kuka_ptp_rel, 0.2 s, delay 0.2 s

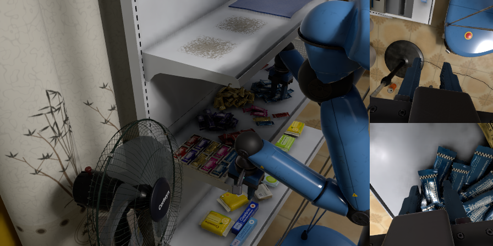R joints 34 13 94 1 -105 -116, 447 -459 737, 4 -1 -100, 99 -14 4, 37. L joints 8 -29 143 12 -109 -93, 265 199 788, 11 -18 -98, -99 -2 -10, 33. Torso joints 581. Base. Camera -126 999 1669, 49 -65 -57, -82 -57 -5

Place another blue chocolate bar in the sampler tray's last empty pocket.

R: GRIP(20.9)
